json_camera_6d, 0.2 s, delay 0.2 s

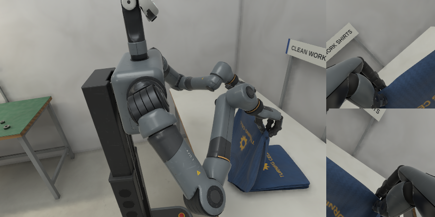R 409 85 771, 22 83 52, 97 -22 -7, 2, tips 18 34 124, 24 53 126, 6 52 124, -13 47 121. L 405 -18 945, 23 84 49, -97 21 9, 5, tips 13 -32 124, 24 -53 126, 6 -54 125, -13 -50 122. Base. Camera 1655, -11 -86 -51
{"right": {"position": [0.409, 0.085, 0.771], "rotation": [-0.051, -0.521, 0.852, 0.974, -0.216, -0.074], "gripper": 0.002, "thumb": [0.018, 0.034, 0.124], "index": [0.024, 0.053, 0.126], "middle": [0.006, 0.052, 0.124], "ring": [-0.013, 0.047, 0.121]}, "left": {"position": [0.405, -0.018, 0.945], "rotation": [0.024, 0.501, -0.865, -0.974, 0.209, 0.093], "gripper": 0.005, "thumb": [0.013, -0.032, 0.124], "index": [0.024, -0.053, 0.126], "middle": [0.006, -0.054, 0.125], "ring": [-0.013, -0.050, 0.122]}, "base": [0.000, 0.000, 0.000]}

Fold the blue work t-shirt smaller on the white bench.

{"right": {"position": [0.384, 0.054, 0.751], "rotation": [-0.051, -0.519, 0.854, 0.970, -0.228, -0.080], "gripper": 0.000, "thumb": [0.019, 0.055, 0.116], "index": [0.023, 0.040, 0.120], "middle": [0.006, 0.047, 0.122], "ring": [-0.012, 0.047, 0.121]}, "left": {"position": [0.381, -0.050, 0.926], "rotation": [0.024, 0.501, -0.865, -0.970, 0.221, 0.101], "gripper": 0.000, "thumb": [0.019, -0.055, 0.116], "index": [0.023, -0.040, 0.120], "middle": [0.006, -0.047, 0.122], "ring": [-0.012, -0.048, 0.120]}, "base": [0.000, 0.000, 0.000]}
